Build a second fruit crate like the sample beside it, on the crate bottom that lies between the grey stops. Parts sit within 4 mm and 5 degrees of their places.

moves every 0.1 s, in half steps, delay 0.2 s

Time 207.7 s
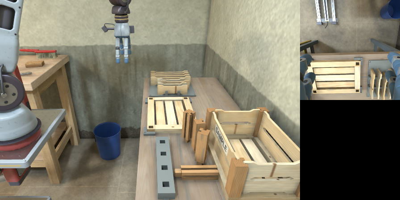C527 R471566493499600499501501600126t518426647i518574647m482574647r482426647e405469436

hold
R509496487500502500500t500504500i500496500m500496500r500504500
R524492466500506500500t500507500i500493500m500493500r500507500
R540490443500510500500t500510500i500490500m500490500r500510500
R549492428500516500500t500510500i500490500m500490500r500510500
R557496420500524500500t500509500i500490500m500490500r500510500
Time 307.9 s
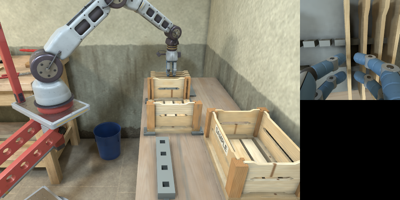C527 R533613557499599510501490599013t518486646i518514646m482515647r482485647e461503512

R500522500
R500520500
R500514500
hold
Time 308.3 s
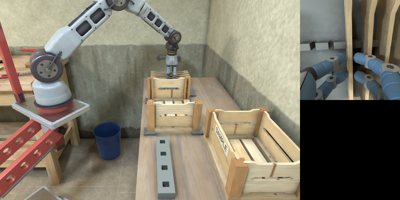C527 R533618556499599511501489599013t518486646i518514646m482515647r482485647e463505513

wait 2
Rt500503500i500497500m500496500r500503500
Rt500505500i500496500m500495500r500505500
Rm500495500
Rt500505500i500496500m500495500r500505500
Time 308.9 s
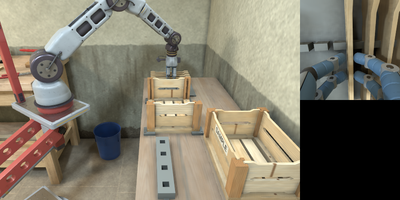C527 R533619557499599511501489599010t518487646i518513646m482513647r482486647e463505513

Rt500499500i500501500m500499500r500505500
Rt500503498i500496498m500494497r500505498
Rt500507496i500489495m500488494r500510495
Rt500512495i500483493m500482492r500516492
R500490500m500483492r500516492
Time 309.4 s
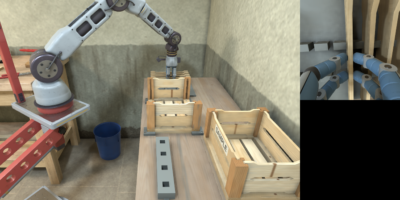C527 R533619557499599511501489599006t518489647i518512647m482511647r482490647e463505513

R500470500i500486494
R500442496500506500500r500516492
R501416490500514500500
R504404474500526500500
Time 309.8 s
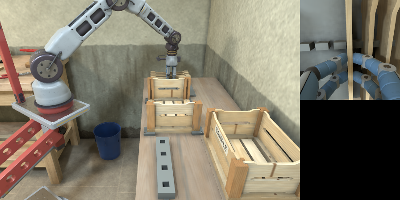C527 R533617556499599511501489599003t518491646i518510646m482510646r482491646e462504512

R509404455498538500500
R512414435498548500500
R514426419498552500500
R516440409498552502500
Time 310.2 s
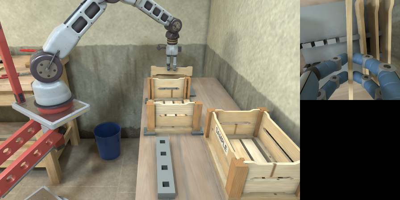C527 R534597550502599510522490597003t518491646i518510646m482510646r482491646e455493505

R519450402498552502500
R519458398498554502500
R519466394498554502500
R519472394498552502500
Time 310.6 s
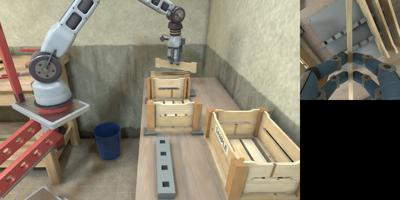C527 R537586534504600508552491585003t518491646i518510646m482510646r482491646e452488497

R519478392498552500500
R519482390498552500500
R521488390498554502500
R521494390498554502500
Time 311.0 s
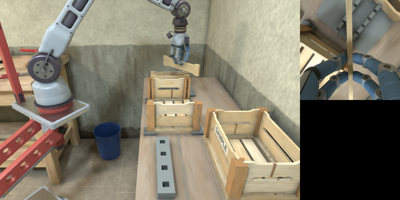C527 R540580512506600505579492560003t518491646i518510646m482510646r482491646e451484488

R521498390498552502500
R519502390498550502500
R521510392500546502500
R516520407500538502500
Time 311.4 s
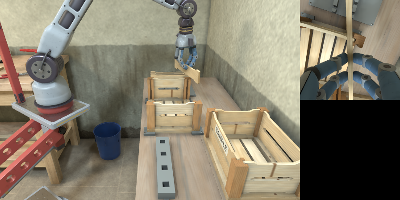C527 R544578490506600502596494527003t518491646i518510646m482510646r482491646e452484479

R511530431498524500500
R507530461498512500500
hold
Rt500511495i500485493m500484493r500515493
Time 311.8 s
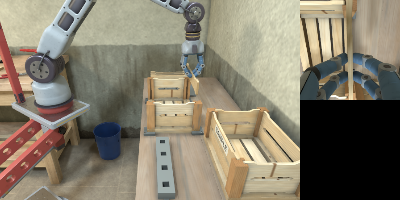C527 R547582471505600501600495500003t518491646i518510646m482510646r482491646e455487472

hold
hold
R500502502500498502500
R500506502500498504500
R500510502500498504500
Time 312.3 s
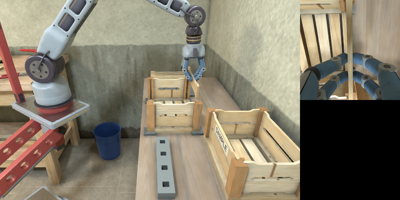C527 R548584469505600500600495498003t518491646i518510646m482510646r482491646e456487471

R500512502500498504500
R500512502502498504500
R500512500
R500510498
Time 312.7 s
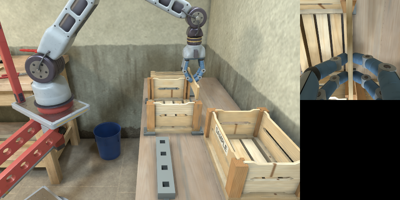C527 R547585469502600501600498500003t518491646i518510646m482510646r482491646e458489471

R500512500
R500508500
R500504500
hold
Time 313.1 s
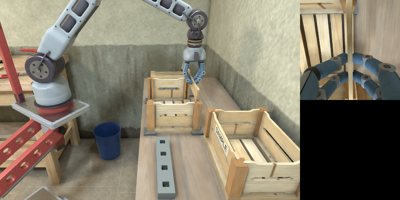C527 R548588469501600502600499500003t518491646i518510646m482510646r482491646e459490471

hold
R500522500
R500544500
R500562500
R500564500
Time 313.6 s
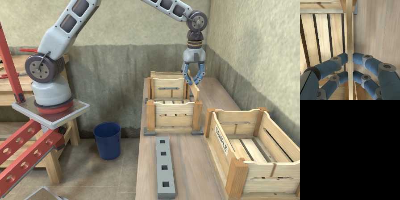C527 R548589469501600502600499500003t518491646i518510646m482510646r482491646e460490471

R498566500
R500566500
R500560500
R500554500
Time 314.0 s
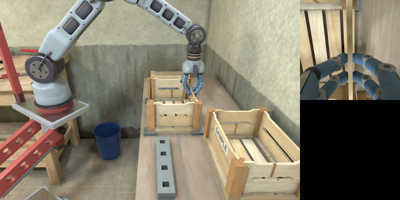C527 R548602469501600502600499500003t518491646i518510646m482510646r482491646e464494471

R500538500
R500528500
R500514500
hold
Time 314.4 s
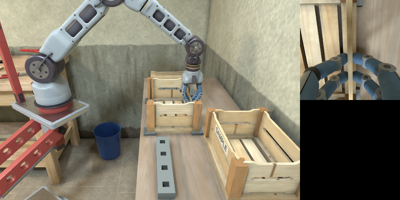C527 R548614469501600502600499500003t518491646i518510646m482510646r482491646e468499471

Rm500485494
hold
R500502500t500509496i500488495m500489496r500511495
Rt500503499i500496499m500496499r500504499
Rt500499500i500501500m500501500r500499500
hold
Rt500499500i500501500
Rm500501500r500499500
Rt500497500i500503500m500503500r500497500
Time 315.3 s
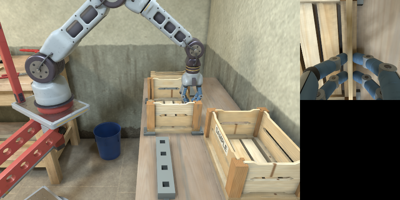C527 R548615469501600501600499500006t518489647i518511646m482511647r482489647e469499471

hold
hold
Rt500499500i500501500
R500494502t500499500r500499500
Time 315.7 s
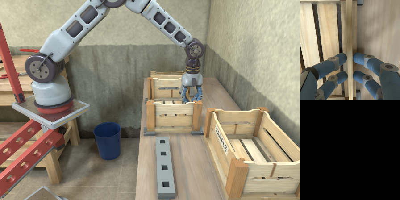C527 R548615469501600502600499500011t518487647i518514646m482513647r482487647e469499471

R498468506500506500500
R497436512500512500500
R496412526500522502500
R493408545500532504500
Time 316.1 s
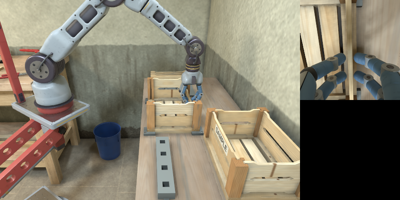C527 R547609470501600501600499496013t518486647i518514646m482514647r482486647e466497471

R490414565500540504500
R487424579500542504500
R486438589500542504500
R484448595500544504500
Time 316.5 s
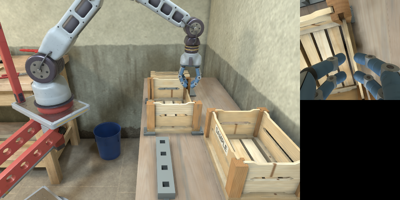C527 R546594480500600501597501475013t518486647i518514646m482514647r482485647e461492475

R485460601502544504500
R483468605502544504500
R483478607502544504500
R483486609502544502500
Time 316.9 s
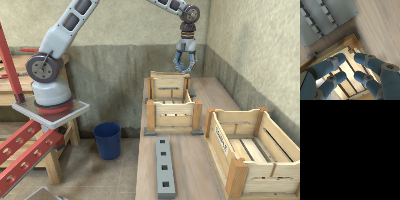C527 R543583500498600502585503447013t518486647i518514646m482514647r482485647e457489483

R483496607504544502500
R481502608504542504500
R481510608504542504500
R481518608504544502500
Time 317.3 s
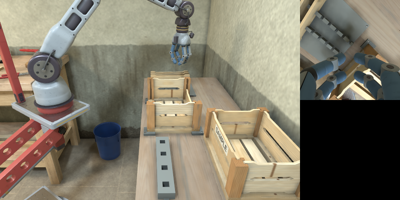C527 R539581524497600504562505421013t518486647i518514646m482514647r482485647e456490494

R483526605504544502500
R483534603504544502500
R485548597504544502500
R486560589504544502500
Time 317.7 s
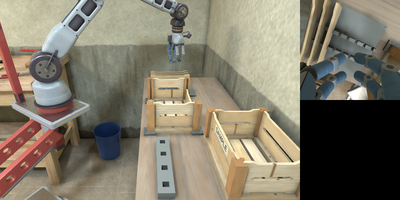C527 R536585543497600507539508408013t518486647i518514646m482514647r482485647e456492502

R487576577504540502500
R488584563504536500500
R493582541504526500500
R496572522502516500500
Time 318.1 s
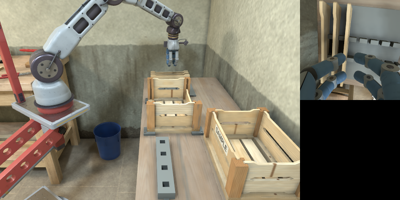C527 R534598561498600510510510401013t518486647i518514646m482514647r482485647e458499511

R498544506502508500500
hold
R500500498
hold
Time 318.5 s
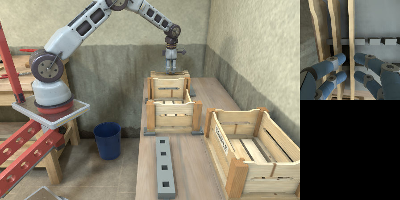C527 R533610565500599511499511401013t518486647i518514646m482514647r482485647e461505516

R500502500
R500516500498500500500
R500530500
R500536500
R500528500
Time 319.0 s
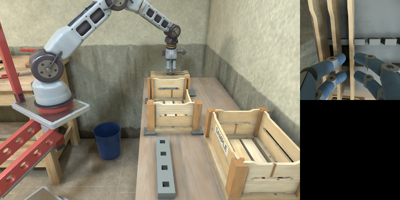C527 R533611565500599511499511401013t518486647i518514646m482514647r482485647e461505516

R500524500
R500520500
R500512500
R500504500
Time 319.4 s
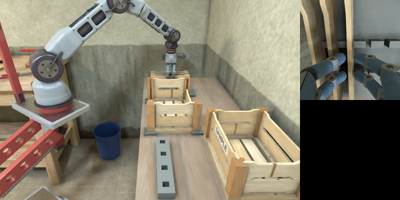C527 R533618565499599510499510401013t518486647i518514646m482514647r482485647e463509517

hold
hold
Rt500503500i500497500m500496500r500504500
Rt500505500i500496500m500494500r500505500
Rt500505500i500496500r500505500
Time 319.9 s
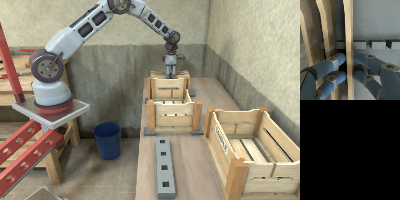C527 R533619565499599510499510401013t518486647i518514646m482514647r482485647e463509518

Rt500505500i500495500m500494500r500505500
Rt500500499i500495500m500499499r500501500
Rt500504498i500496498m500493497r500506497
Rt500508496i500490495m500487494r500512494
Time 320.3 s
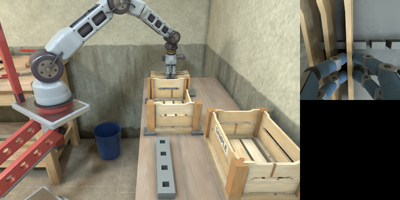C527 R533619565499599510499510401005t518490647i518511647m482511648r482489647e463509518

Rt500513494i500485492m500482491r500518491
R500488500t500512495m500482491
R500468500
R502438494500494500500
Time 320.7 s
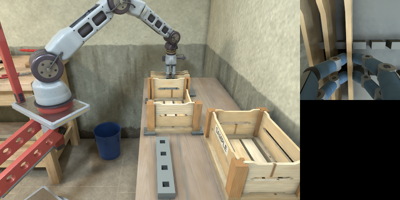C527 R533619565499599510499510401003t518491646i518510646m482509647r482491646e463508517

R503412486500486500500i500485493
R508398465498474500500
R510402443498460500500
R515416421498452500500
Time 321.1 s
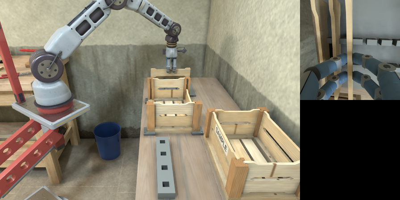C527 R533605563499599510506510401003t518491646i518510646m482509647r482490646e460504515

R516428407498448498500
R517444399498448498500
R519452394498448500500
R521462390496448500500
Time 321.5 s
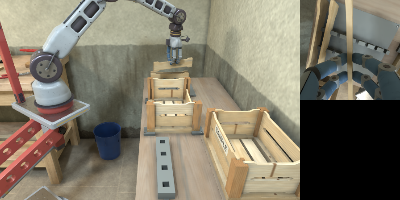C527 R536589547497600508538509408003t518491646i518510646m482509647r482490646e457496506

R520468386496448498500
R518476386498446498500
R518480384498446500500
R520484384498448500500
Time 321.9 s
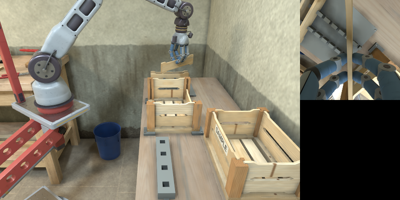C527 R540581521495600505572507431003t518491646i518510646m482509647r482490646e456490493

R520488384498448498500
R520492384498448498500
R520498382498446498500
R520504382498448498500
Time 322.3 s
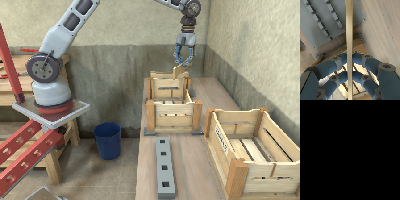C527 R543578498494600502592507462003t518491646i518510646m482509647r482490646e458489483

R520510384498452498500
R517520401498462498500
R513530425500476498500
R507530457500488500500
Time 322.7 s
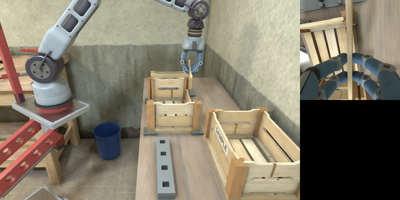C527 R547579477495600500599505491003t518491646i518510646m482509647r482491646e459490476

R503516482
hold
hold
R500500500
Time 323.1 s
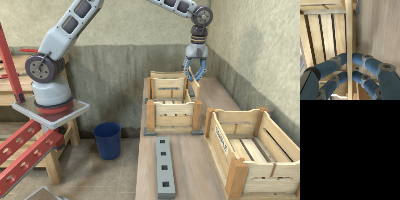C527 R548584469495600500600505499003t518491646i518510646m482509647r482491646e462492471

R500502500
R500506500500498500500
R498510500500498502500
R498512500
R500512500
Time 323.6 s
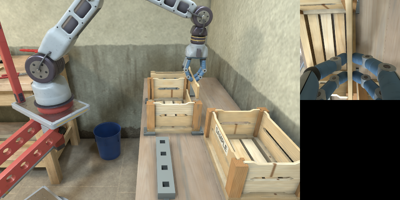C527 R548584469495600500600505500003t518491646i518510646m482509647r482491646e462492471

R500510500
R500510500
R500510500
R500508500
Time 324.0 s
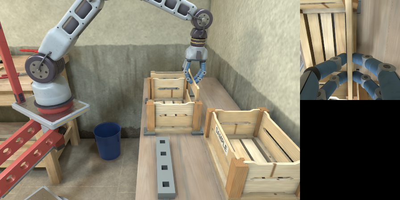C527 R548587469494600500600506500003t518491646i518510646m482509647r482491646e462493471

R500504500
hold
hold
R500522500
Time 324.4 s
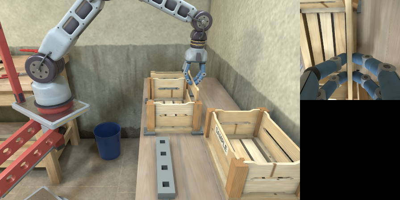C527 R548588469494600500600506500003t518491646i518510646m482509647r482491646e463493471

R500542500
R500552500
R500544500
R500538500
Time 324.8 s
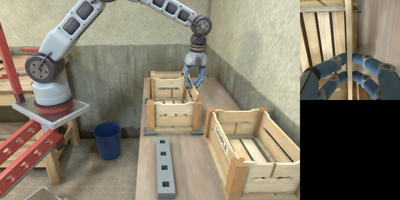C527 R548594469494600500600506500003t518491646i518510646m482509647r482491646e464494471

R500528500
R500514500
Ri500484492m500483493r500516493
hold
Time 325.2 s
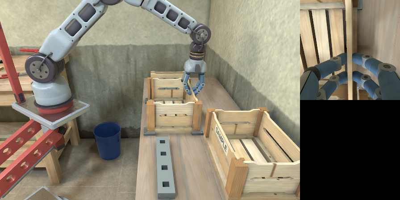C527 R548601469494600500600506500003t518491646i518510646m482509647r482491646e467497471

hold
Rt500505498i500492497m500491497r500508497
Rt500501500i500500501m500500499r500501500
Rt500499500i500501500m500501500r500499500
hold
Rt500499499i500500499m500500499r500499499
Rt500499500i500501500m500501500
Rt500497500i500503500m500503500r500497500
Ri500503500m500503500
Ri500502500
